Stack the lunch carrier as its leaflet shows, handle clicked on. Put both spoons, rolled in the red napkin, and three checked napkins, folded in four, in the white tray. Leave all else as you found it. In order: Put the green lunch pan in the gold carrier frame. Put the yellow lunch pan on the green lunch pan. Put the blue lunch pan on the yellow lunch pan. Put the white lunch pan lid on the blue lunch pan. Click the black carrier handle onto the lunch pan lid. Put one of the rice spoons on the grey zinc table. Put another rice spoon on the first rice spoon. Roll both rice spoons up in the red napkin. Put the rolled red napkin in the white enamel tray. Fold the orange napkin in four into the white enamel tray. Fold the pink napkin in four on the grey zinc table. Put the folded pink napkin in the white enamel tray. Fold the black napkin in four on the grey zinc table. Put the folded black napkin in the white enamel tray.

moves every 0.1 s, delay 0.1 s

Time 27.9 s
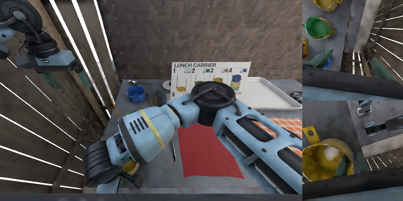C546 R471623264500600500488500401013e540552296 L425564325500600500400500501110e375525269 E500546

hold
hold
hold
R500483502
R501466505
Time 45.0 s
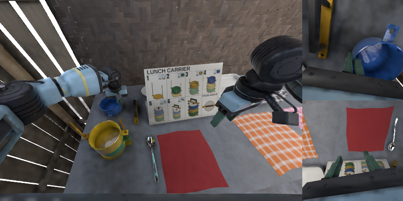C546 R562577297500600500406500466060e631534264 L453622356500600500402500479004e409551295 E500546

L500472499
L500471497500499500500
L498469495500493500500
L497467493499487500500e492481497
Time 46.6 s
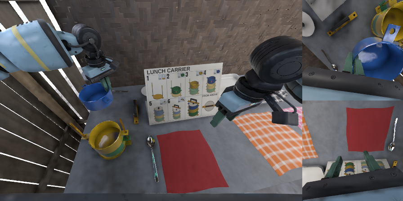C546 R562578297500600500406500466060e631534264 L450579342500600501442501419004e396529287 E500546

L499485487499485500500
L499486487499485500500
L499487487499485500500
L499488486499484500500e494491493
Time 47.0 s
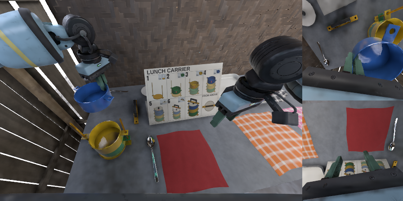C546 R562578297500600500406500466060e631534264 L449572335501600500465500406004e392525284 E500546

L500491485500484501500e494489492
L501494484500483500500
L501497483499483500500
L501499482499483500500
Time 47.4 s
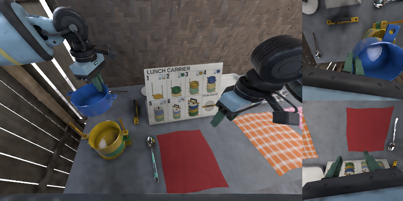C546 R562577297500600500406500466060e631534264 L449569329500600500489500401004e389521280 E500546

L501499481499483500500
L502500480499484500500
L503503479499490500500
L503505477
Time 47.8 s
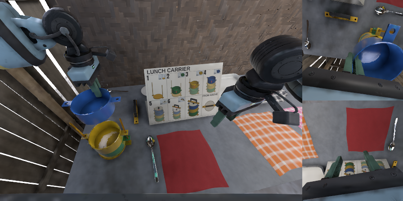C546 R562577297500600500406500466060e631534264 L450570321500600500510500400004e387521278 E500546

L504506478
L503508480
L502512486
L502513491
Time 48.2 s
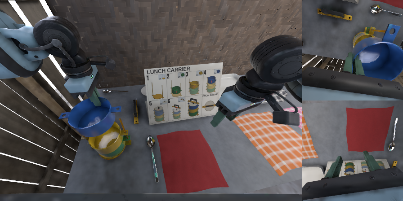C546 R562577297500600500406500466060e631534264 L451573312500600500511500401004e384522276 E500546

L501509496
hold
hold
hold
L501503501500501500500e501497500
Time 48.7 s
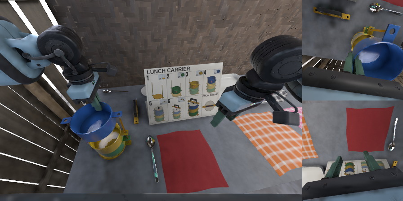C546 R562577297500600500406500466060e631534264 L452576311500600500511500401004e383523276 E500546

L501507502500503500500
L501509501
L500510500
L500510500
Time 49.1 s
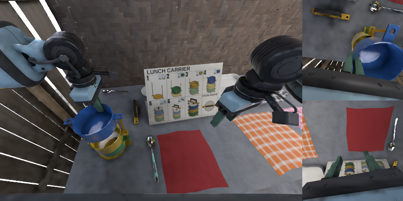C546 R562577297500600500406500466060e631534264 L452580311500600500508500400004e383524276 E500546

L500511500
L500511500
L500510500
L500506500
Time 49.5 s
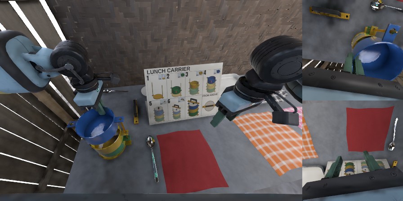C546 R562577297500600500406500466060e631534264 L452585311500600500508500400004e383527277 E500546

L500502500
hold
hold
L500506500
L500512500
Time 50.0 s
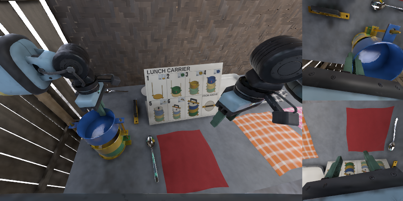C546 R562577297500600500406500466060e631534264 L452586311500600500508500400004e383527277 E500546

L499515500
L499514500
L500511500
L500507500
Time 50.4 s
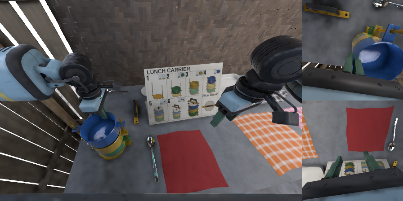C546 R562577297500600500406500466060e631534264 L452592311500600500508500400004e382530278 E500546

L500505500
L500505500
L500503500
hold
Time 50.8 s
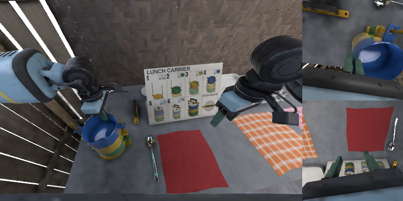C546 R562577297500600500406500466060e631534264 L452594311500600500508500400004e383531278 E500546

L500502500
hold
L500502500500500499525
hold
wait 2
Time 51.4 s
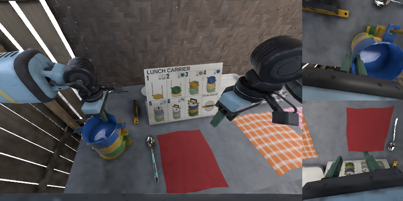C546 R562577297500600500406500466060e631534264 L452594311500600499508499400028e383531278 E500546

L501498500501500500505
L501486500
L500472500500500500505e499486496
L500466499e499483495
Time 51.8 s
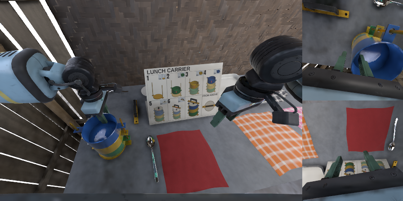C546 R562577297500600500406500466060e631534264 L452590311500600500508500400039e383529277 E500546

L499466501500499500508e501484496
L496467510500495500500e503486498
L492467519499491500507e505487500
L490468524499490500500e506488501
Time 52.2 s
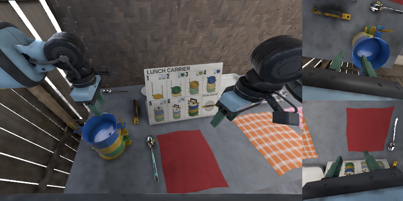C546 R562577297500600500406500466060e631534264 L451576314500600500513500401054e383522276 E500546

L491471523500490500500e506489501
L495482514e505492501
L498493505500498500500
hold
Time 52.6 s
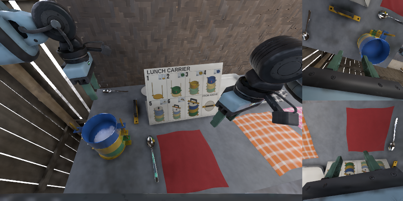C546 R562577297500600500406500466060e631534264 L448566322500600500524500403054e385519277 E500546

hold
hold
L498500499 B501499499
L496500497500499500500 B502498497
L493500495 B503497495
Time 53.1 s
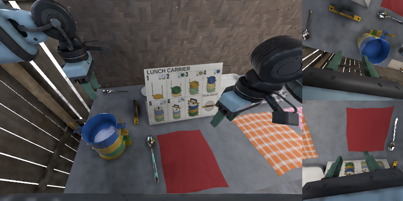C546 R562577297500600500406500466060e631534264 L447566322500600500524500403054e385519276 E500546

L491500493500499500500 B504496494
L488500492500498500500 B505495492
L486500490500497500500 B506494490
L483500488 B507493488
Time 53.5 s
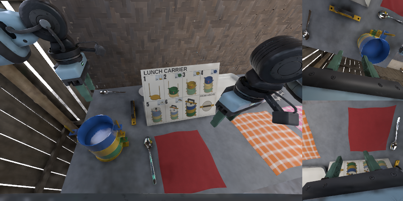C546 R562577297500600500406500466060e631534264 L443566318501600500527500404054e381520273 E500546

L481500486500498501500 B508492487
L479500485500497501500 B509491486
L478500484500497500500 B510490485
L477501482500497500500 B510489484
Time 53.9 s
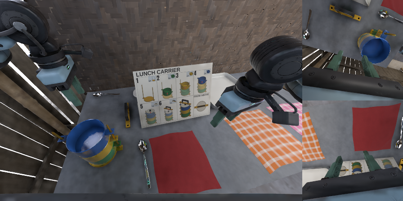C546 R562577297500600500406500466060e632534264 L434566312500600500530500405054e374523266 E500546

L476501480499496500500 B511489483
L476500479499496500500 B511489482
L475500479500496500500 B511488481
L474500478500496500500 B511488481
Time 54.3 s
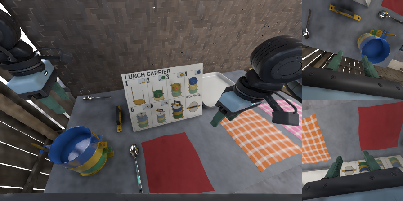C546 R562577297500600500406500466060e632534264 L424566304500600500535500406054e366527255 E500546

L476499477500496500500 B512488481
L476500477499497500500 B512488481
L476501478499497500500 B511488482
L477500479500497500500 B511489483
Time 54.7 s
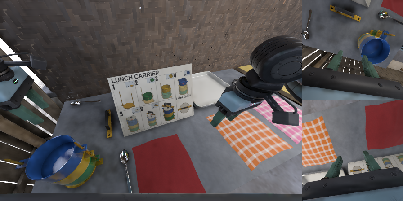C546 R562577297500600500406500466060e631534264 L414566295501600500540500408054e360531244 E500546

L479499478500496501500 B511490483
L480500479500496501500 B510490483
L481501481499497500500 B509490485
L483500482500498500500 B509491486
